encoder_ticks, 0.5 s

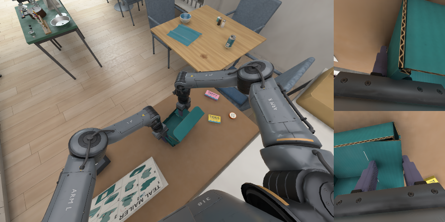R joints 84 35 -116 82 -70 7 -66, 465 -275 76, -21 -4 -98, 38 -92 -4, 52. L joints 76 -7 -124 63 -53 33 9, 348 -80 25, -50 -18 -85, 38 -92 -4, 14. Torso joints 476. Base. Camera 215 -26 807, 38 -18 -91, -42 -91 0
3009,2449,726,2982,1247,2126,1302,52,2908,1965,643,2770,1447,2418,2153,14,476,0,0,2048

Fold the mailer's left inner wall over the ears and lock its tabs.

2971,2362,685,2832,1180,2240,1224,33,2890,1951,626,2734,1440,2458,2140,9,475,0,0,2048
